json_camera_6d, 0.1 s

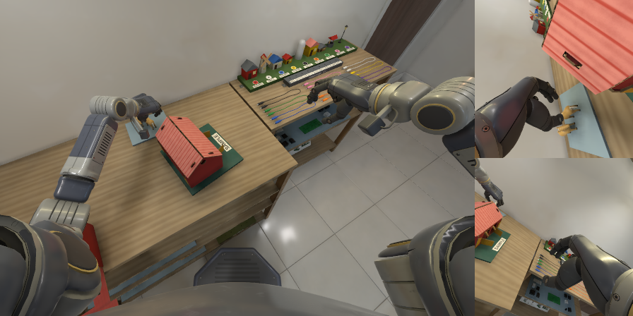R 215 -127 491, -18 21 96, -46 -88 11, 48, tips 15 15 125, 24 78 126, 6 78 125, -10 40 66, -21 39 60. L -352 -167 757, -40 15 90, -66 64 -40, 33, tips 15 -23 124, 23 -71 125, 6 -71 125, -10 -40 66, -21 -39 60. Base. Head 0 58. Camera 1509, 0 -53 -85
{"right": {"position": [0.215, -0.127, 0.491], "rotation": [-0.868, 0.424, -0.259, -0.463, -0.880, 0.107], "gripper": 0.048, "thumb": [0.015, 0.015, 0.125], "index": [0.024, 0.078, 0.126], "middle": [0.006, 0.078, 0.125], "ring": [-0.010, 0.040, 0.066], "little": [-0.021, 0.039, 0.060]}, "left": {"position": [-0.352, -0.167, 0.757], "rotation": [0.636, 0.756, 0.155, -0.661, 0.637, -0.397], "gripper": 0.033, "thumb": [0.015, -0.023, 0.124], "index": [0.023, -0.071, 0.125], "middle": [0.006, -0.071, 0.125], "ring": [-0.010, -0.040, 0.066], "little": [-0.021, -0.039, 0.060]}, "base": [0.000, 0.000, 0.000], "head": [0.001, 1.012]}

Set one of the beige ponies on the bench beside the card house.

{"right": {"position": [0.215, -0.127, 0.491], "rotation": [-0.867, 0.425, -0.259, -0.463, -0.880, 0.106], "gripper": 0.048, "thumb": [0.015, 0.015, 0.125], "index": [0.024, 0.078, 0.125], "middle": [0.006, 0.078, 0.125], "ring": [-0.010, 0.040, 0.066], "little": [-0.021, 0.039, 0.060]}, "left": {"position": [-0.355, -0.166, 0.764], "rotation": [0.643, 0.749, 0.159, -0.651, 0.644, -0.402], "gripper": 0.034, "thumb": [0.015, -0.022, 0.124], "index": [0.023, -0.071, 0.125], "middle": [0.006, -0.071, 0.125], "ring": [-0.010, -0.040, 0.066], "little": [-0.021, -0.039, 0.060]}, "base": [0.000, 0.000, 0.000], "head": [0.002, 1.011]}
